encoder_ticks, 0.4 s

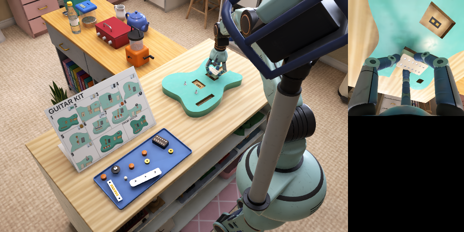R joints 28 51 77 4 48 -28, 537 -280 85, 1 1 -100, 100 -5 1, 36, tips 0 -22 145, 24 15 146, -24 14 146. Torso joints 321. Base. Camera -225 743 1105, 49 -47 -74, -68 -73 1
2364,2625,2928,2091,2596,1734,36,0,-22,145,24,15,146,-24,14,146,321,0,0,2048

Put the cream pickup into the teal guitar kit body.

2363,2627,2932,2091,2588,1736,21,0,-6,138,-2,4,133,2,3,133,321,0,0,2048
